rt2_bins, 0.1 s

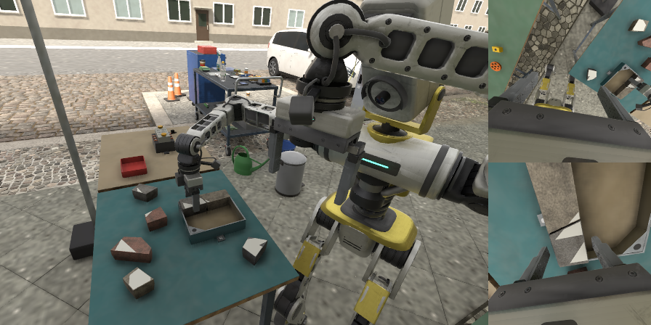R 328 -448 56, 0 0 -100, 34 94 0, 78. L 403 -26 373, 0 0 -100, 0 -100 0, 110. Base. Camera 721 123 582, -66 -58 -48, -68 73 5

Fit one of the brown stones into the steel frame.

0 133 129 133 128 128 125 74 128 128 128 128 128 128 0 128 128 128
